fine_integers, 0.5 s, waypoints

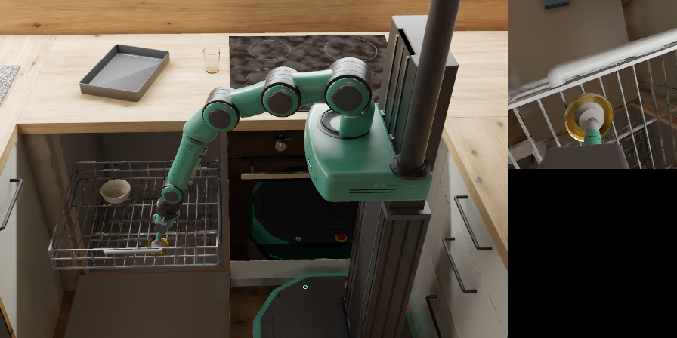R 578 -107 -7, 29 -6 -95, 93 -21 30, 40. Camera 341 1232 1373, -4 -78 -62, -100 4 1
57827,-10741,-704,22595,18111,2795,4000

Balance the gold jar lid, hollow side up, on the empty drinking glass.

57720,-10727,-1135,22611,18121,2790,4000
